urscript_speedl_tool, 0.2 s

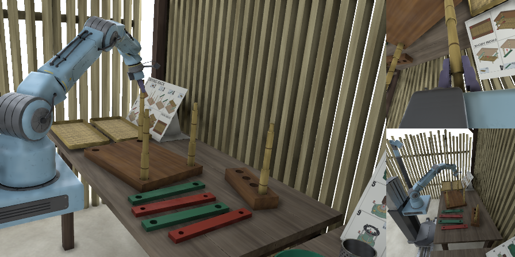R -205 287 1549, 32 94 11, -36 1 93, 19. Base. Camera 1308, 2 28 96, 100 -8 0

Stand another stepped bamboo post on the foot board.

speedl(in_tool([0.003, 0.000, 0.008, 0.00, 0.00, 0.00]), a=5)
rq_move(255)
set_base([0.000, 0.000, 0.00])
